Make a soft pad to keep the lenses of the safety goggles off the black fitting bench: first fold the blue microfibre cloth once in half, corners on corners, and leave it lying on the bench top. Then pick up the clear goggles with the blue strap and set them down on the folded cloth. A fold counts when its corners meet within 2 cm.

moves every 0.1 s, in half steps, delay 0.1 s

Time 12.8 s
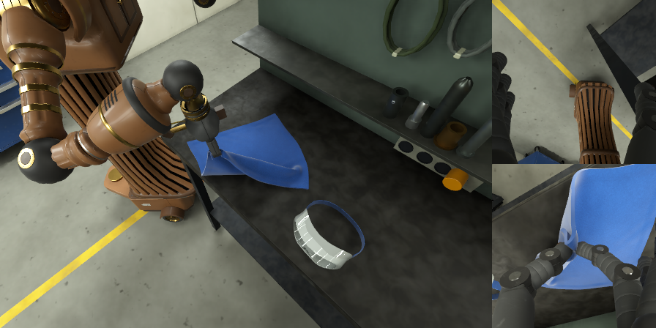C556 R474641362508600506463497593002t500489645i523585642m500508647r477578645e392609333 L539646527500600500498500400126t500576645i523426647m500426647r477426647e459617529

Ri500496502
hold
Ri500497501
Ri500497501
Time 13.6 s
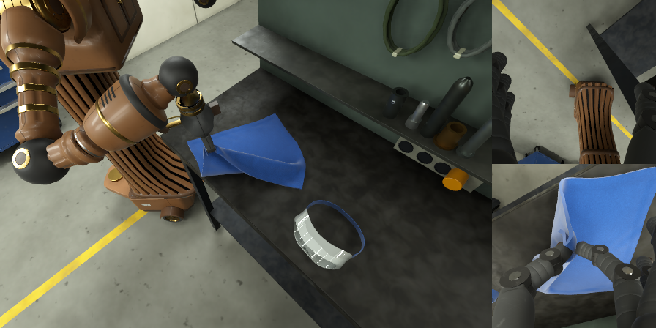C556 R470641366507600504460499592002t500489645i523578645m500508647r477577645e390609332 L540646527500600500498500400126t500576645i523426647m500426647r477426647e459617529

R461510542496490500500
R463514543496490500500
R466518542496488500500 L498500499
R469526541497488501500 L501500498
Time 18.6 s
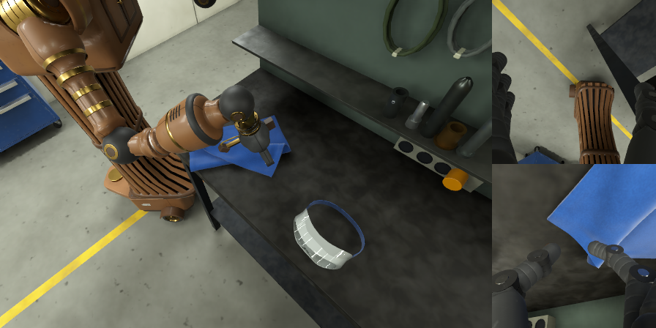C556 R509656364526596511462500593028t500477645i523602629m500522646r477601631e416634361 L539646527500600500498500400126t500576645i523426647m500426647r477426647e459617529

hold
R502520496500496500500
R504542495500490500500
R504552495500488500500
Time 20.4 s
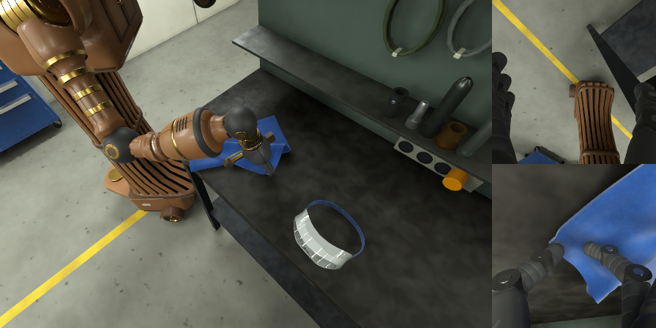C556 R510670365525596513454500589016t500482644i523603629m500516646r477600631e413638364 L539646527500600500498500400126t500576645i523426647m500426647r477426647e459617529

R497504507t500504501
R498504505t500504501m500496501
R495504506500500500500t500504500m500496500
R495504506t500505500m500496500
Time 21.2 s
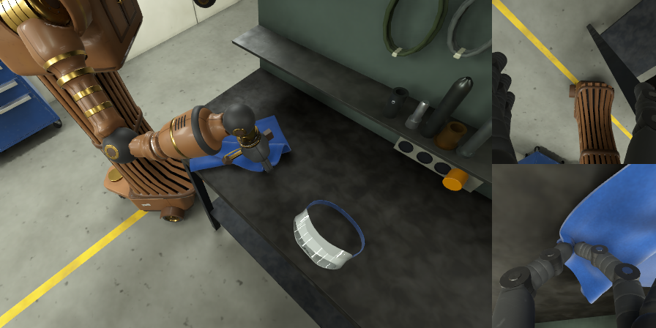C556 R509669366525596513454500589000t500490645i523603629m500507647r477600631e412638364 L539646527500600500498500400126t500576645i523426647m500426647r477426647e459617529

Rt500501499m500494499
R498504499t500504498m500495498
R498484505504512502500t500509496i500498502m500488494r500500499 L499500502
R494458508509524500500t500513495i500495505m500483491r500497503
R487434514515536500500t500513494i500492506m500482490r500494505
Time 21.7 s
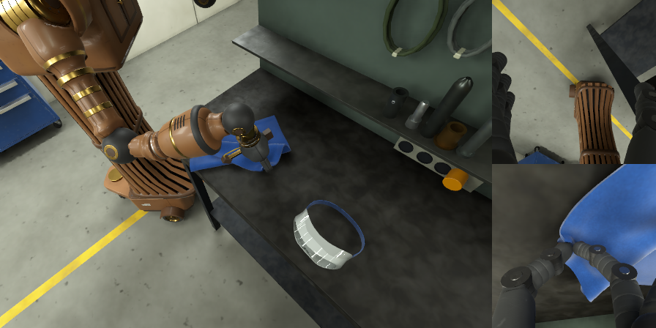C556 R508667367526596513460498592000t500491645i523602630m500505647r477599633e412637363 L540646527500600500498500400126t500576645i523426647m500426647r477426647e459617529

R479422521520544505500t500511495i500493506m500484492r500494505
R473422532521546507500i500494505m500484492r500494504
R472428538523546508500i500493505r500495503
R476440548525544509500r500496503
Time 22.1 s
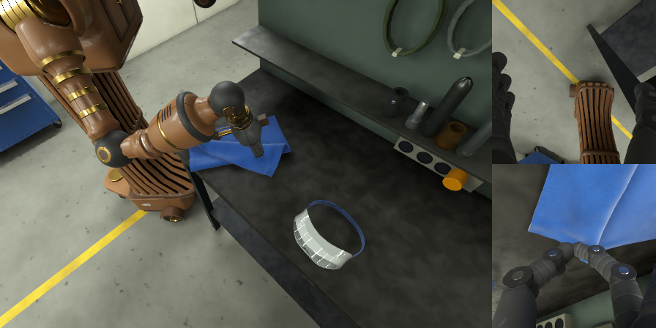C556 R504650373528594518493484598000t500492645i523594637m500504646r477591638e411633357 L539646527500600500498500400126t500576645i523426647m500426647r477426647e459617529

R484452561525544509500i500497502r500494504
R497474565522540510500i500501499
R510494557519532511500t500506498i500500499m500491496
R510502535513520506500t500502499i500504497m500496498r500501499
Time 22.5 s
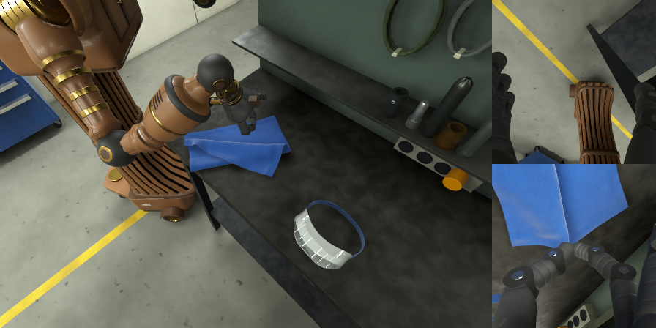C556 R501642386528593525525468591000t500492645i523585642m500504646r477586642e415636363 L539646527500600500498500400126t500576645i523426647m500426647r477426647e459617529

Ri500508495m500496498r500504497
Ri500510493m500496498
R496498498i500509493 L496496498
R496498498500498500500t500502498i500507495m500496498
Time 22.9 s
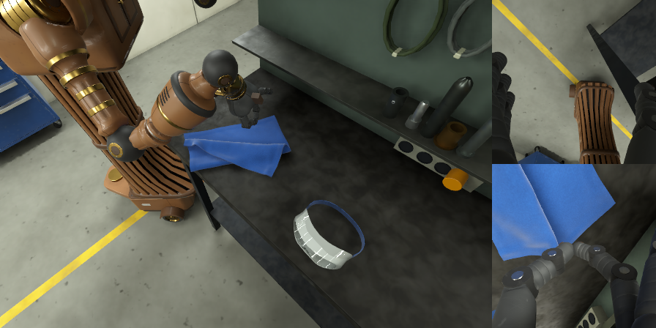C556 R502643388528592527531465588000t500491645i523589640m500505647r477588640e415637365 L540646527500600500497500400126t500576645i523426647m500426647r477426647e459617529

R501502492495488498500t500498499i500507495m500501499r500503498 L499500502
R508508482490476493500t500489500m500512500r500509494 L501502503
R511512470487464490500t500483500i500508493m500519500r500512491 L502500501
R509514460483454488500t500484500i500507494m500518500r500510492
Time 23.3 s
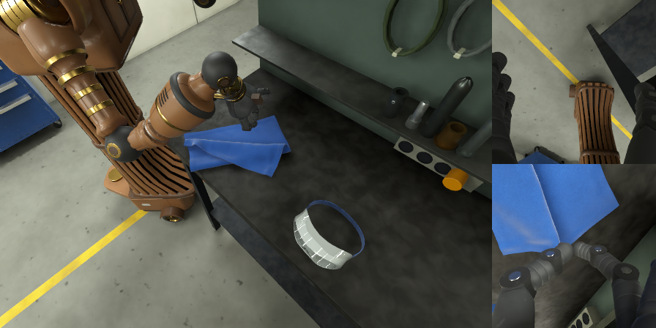C556 R503644386528593526518469593007t500486645i523595635m500511646r477595636e415636363 L540647527500600500498500400126t500576645i523426647m500426647r477426647e459617529

R509514456481452489500t500490500i500507494m500511500
R508516458481452489500i500507494m500504500r500504496
R507520459480450491500i500504496
R507522459481450494500i500501499
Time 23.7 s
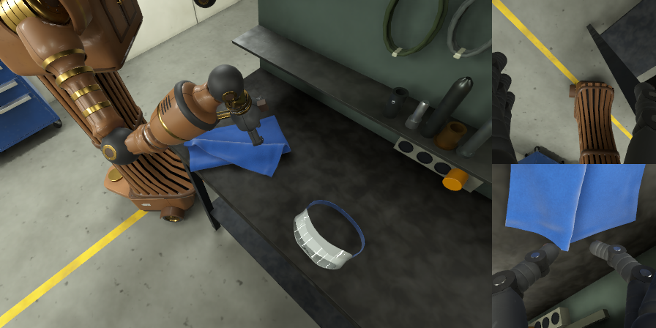C556 R506647376527594523479482596033t500474645i523602630m500525646r477600631e415633360 L539646527500600500498500400126t500576645i523426647m500426647r477426647e459617529

R510524463483450494500r500503498
R509526465485450495500t500501500m500499500
R508526468486454496500
R507526475487458499500
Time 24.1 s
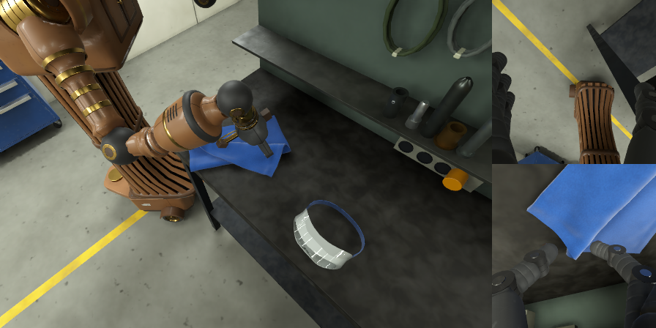C556 R508653368522595520444495583033t500474645i523603629m500524646r477602630e417632359 L540646527500600500498500400126t500576645i523426647m500426647r477426647e459617529

R506524483488464503500
R503520488489472504500
R501510494494484504500
hold
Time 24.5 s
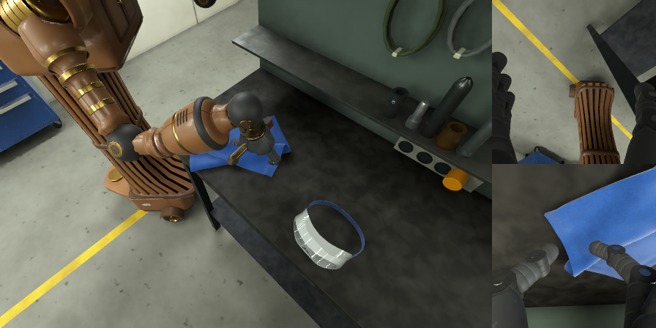C556 R509658364515597518425500566032t500474645i523602629m500524646r477602629e420632362 L540646527500600500498500400126t500576645i523426647m500426647r477426647e459617529

hold
hold
R500500500
hold
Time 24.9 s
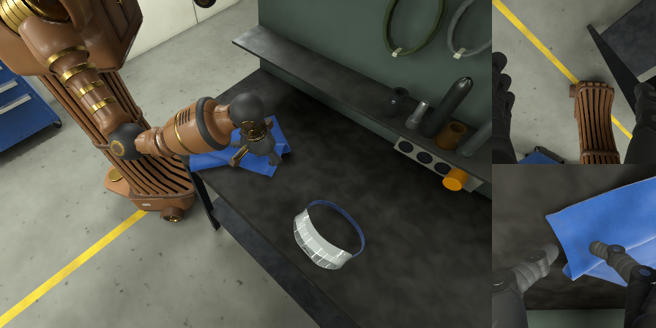C556 R508658364515597517425500566032t500474645i523602629m500524646r477602629e420632362 L539646527500600500498500400126t500576645i523426647m500426647r477426647e459617529

R500508500
R502524501498500499500
R502538501
R500544500
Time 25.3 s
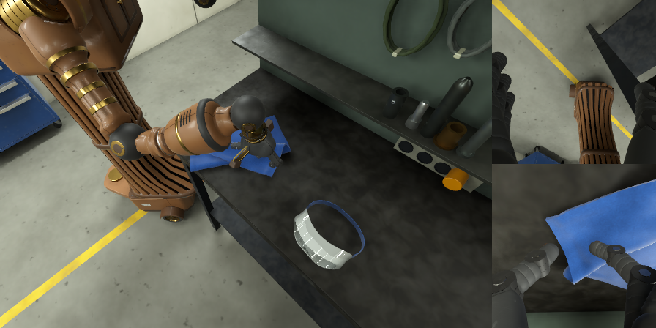C556 R509662364515597517424500566032t500474645i523603629m500524646r477602629e420634364 L540646527500600500498500400126t500576645i523426647m500426647r477426647e459617529

R499540502 L498498499
R499528502
R499518497 L501500498
hold
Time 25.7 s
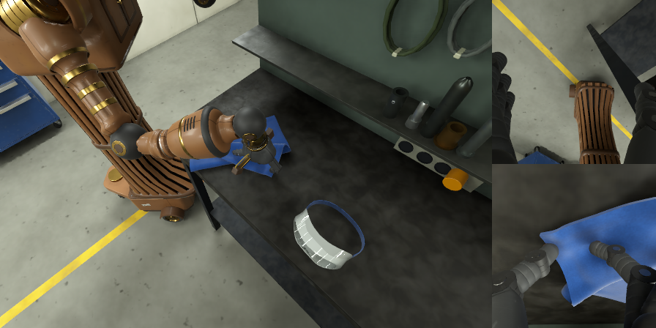C556 R509670364515597517424500565031t500475645i523603629m500524646r477602629e419636365 L539646527500600500498500400126t500576645i523426647m500426647r477426647e459617529

R499508497
hold
Rm500501501 L501500498
Rt500501500m500500501
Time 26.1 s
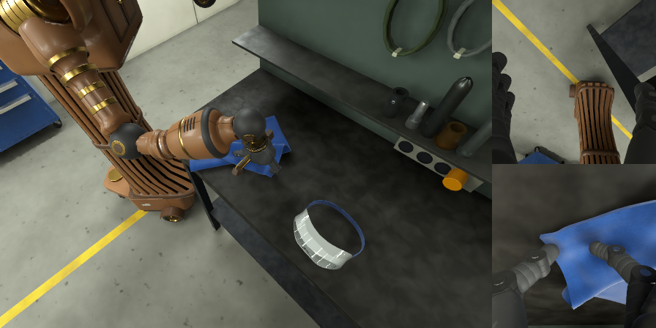C556 R509670364515597517424500566031t500475645i523603629m500524646r477602629e419636365 L539646527500600500498500400126t500576645i523426647m500426647r477426647e459617529

R498506499t500504501m500497501 L500498500
R495506502 L500498500
R495506502t500504500m500496500
R495508502t500505500m500496500
R494508504t500506500m500496501
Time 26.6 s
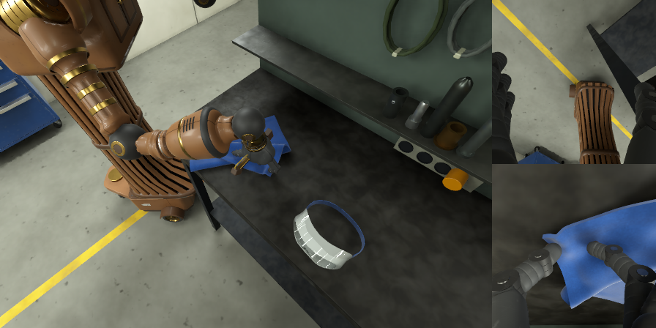C556 R509670365515597517424501566024t500478645i523603629m500521646r477602629e418636365 L539646527500600500498500400126t500576645i523426647m500426647r477426647e459617529

R494506504m500496501
R495506502t500505500m500496501
R495508502t500505500m500496500
R494508504t500505500m500495500
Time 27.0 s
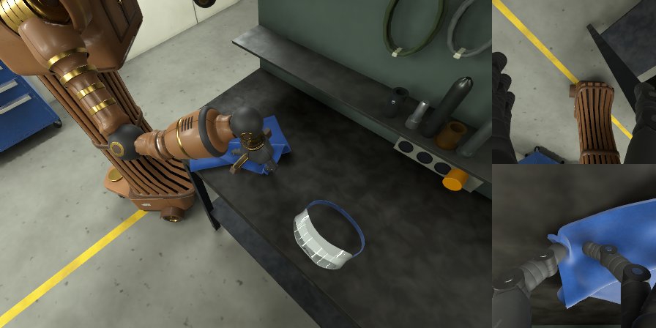C556 R508670365515597517424501566014t500484645i523603629m500515646r477602629e417637365 L539646527500600500498500400126t500576645i523426647m500426647r477426647e459617529

R494506504t500505500
R495506502t500505500m500496500
R495508502t500505500m500496500
R495506502t500505500
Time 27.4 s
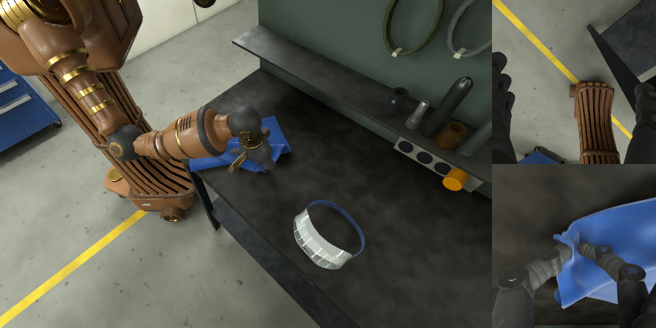C556 R507670366515597516424501566004t500489645i523603629m500511646r477602629e416637365 L539646527500600500498500400126t500576645i523426647m500426647r477426647e459617529

Rt500500499m500496501
R497508501t500500499m500495500
Rt500502499m500499499
Rt500507498i500498501m500494497r500499501
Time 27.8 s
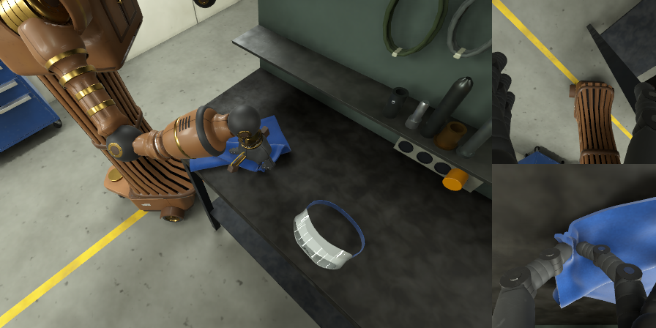C556 R506670367515597516424501565003t500488645i523603629m500509647r477602629e416637365 L539646527500600500498500400126t500576645i523426647m500426647r477426647e459617529

R497490501504514500500t500511496i500495504m500488494r500494505
R495462506510532498500t500513495i500494505m500484493
R488436512513550499500i500494505r500494505
R478422519516562503500i500494505r500494505
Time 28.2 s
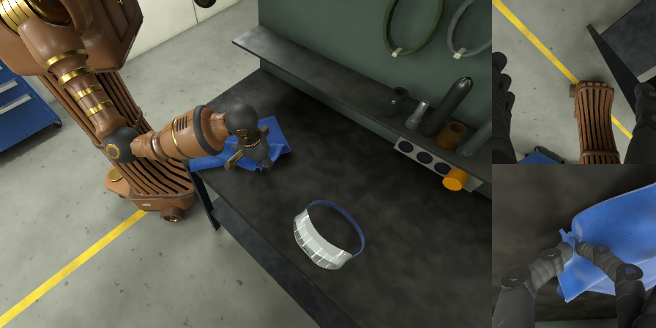C556 R506664368519596518437498577001t500491645i523598633m500509646r477598633e413635361 L540646527500600500498500400126t500576645i523426647m500426647r477426647e459617529

R472422527520568505500i500493505r500493505
R469426534524570506500i500493504r500493505
R471436546526570510500i500493504r500493504
R476450557527568512500i500493504r500493504
